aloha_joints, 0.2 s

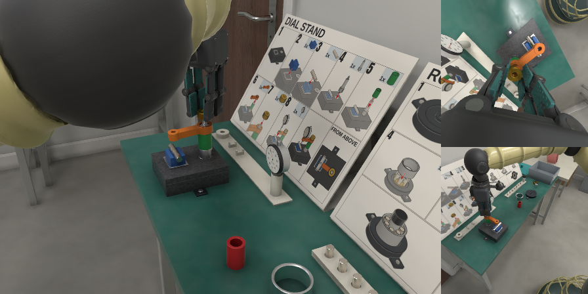R joints 112 32 76 97 -72 -86 -147, 755 -57 150, 0 0 -100, -50 87 0, 26. Torso joints 487. Camera 450 -730 460, 39 79 -48, 89 -45 -1
[1.959, 0.556, 1.332, 1.693, -1.251, -1.503, -2.573, 0.23, 0.487]

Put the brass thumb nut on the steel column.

[1.957, 0.558, 1.329, 1.696, -1.253, -1.500, -2.572, 0.15, 0.487]
